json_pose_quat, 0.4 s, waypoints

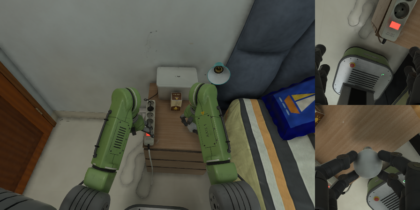R 510 -131 642, 15 -4 -99, -63 -77 -7, 30, tips 19 -22 146, 18 24 146, -18 24 146, -18 -23 146. L 436 121 643, 0 0 -100, 34 -94 0, 126, tips 18 74 147, 18 -74 147, -18 -74 147, -18 74 147. Camera 106 4 1328, 59 3 -81, 6 -100 0
{"right": {"position": [0.510, -0.131, 0.642], "rotation": [0.008, -0.938, 0.339, -0.076], "gripper": 0.030, "thumb": [0.019, -0.022, 0.146], "index": [0.018, 0.024, 0.146], "middle": [-0.018, 0.024, 0.146], "ring": [-0.018, -0.023, 0.146]}, "left": {"position": [0.436, 0.121, 0.643], "rotation": [0.002, 0.985, 0.175, 0.000], "gripper": 0.126, "thumb": [0.018, 0.074, 0.147], "index": [0.018, -0.074, 0.147], "middle": [-0.018, -0.074, 0.147], "ring": [-0.018, 0.074, 0.147]}}

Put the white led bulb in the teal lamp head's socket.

{"right": {"position": [0.545, -0.162, 0.688], "rotation": [-0.043, -0.968, 0.049, -0.242], "gripper": 0.015, "thumb": [0.019, -0.014, 0.144], "index": [0.018, 0.011, 0.142], "middle": [-0.018, 0.012, 0.143], "ring": [-0.018, -0.011, 0.143]}}
